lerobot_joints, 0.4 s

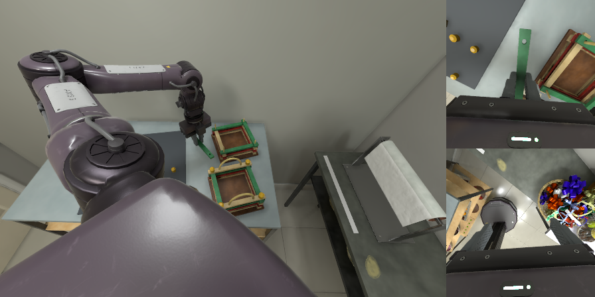R joints 1 138 13 118 -73 47 131, 380 -342 415, 0 0 -100, 0 -100 0, 110. L joints 73 97 -88 107 -74 -3 8, 329 491 133, 0 0 -100, 100 -4 0, 16. Torso joints 810. Base. Head 50 52. Camera 102 59 694, 39 47 -79, 77 -64 0
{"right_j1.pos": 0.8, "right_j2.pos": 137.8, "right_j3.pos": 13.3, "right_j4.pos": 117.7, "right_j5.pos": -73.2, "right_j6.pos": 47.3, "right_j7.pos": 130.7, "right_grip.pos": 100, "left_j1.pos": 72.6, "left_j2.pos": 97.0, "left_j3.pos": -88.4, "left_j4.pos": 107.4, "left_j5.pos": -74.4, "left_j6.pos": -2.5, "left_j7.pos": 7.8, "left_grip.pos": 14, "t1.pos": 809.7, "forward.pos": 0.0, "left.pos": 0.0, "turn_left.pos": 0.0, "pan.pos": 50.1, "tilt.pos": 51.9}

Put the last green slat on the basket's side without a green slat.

{"right_j1.pos": 0.8, "right_j2.pos": 137.6, "right_j3.pos": 13.2, "right_j4.pos": 118.0, "right_j5.pos": -73.1, "right_j6.pos": 47.0, "right_j7.pos": 130.9, "right_grip.pos": 100, "left_j1.pos": 74.2, "left_j2.pos": 82.6, "left_j3.pos": -86.4, "left_j4.pos": 91.7, "left_j5.pos": -77.8, "left_j6.pos": -2.6, "left_j7.pos": -10.3, "left_grip.pos": 0, "t1.pos": 811.7, "forward.pos": 0.2, "left.pos": 0.0, "turn_left.pos": 0.0, "pan.pos": 50.0, "tilt.pos": 51.9}
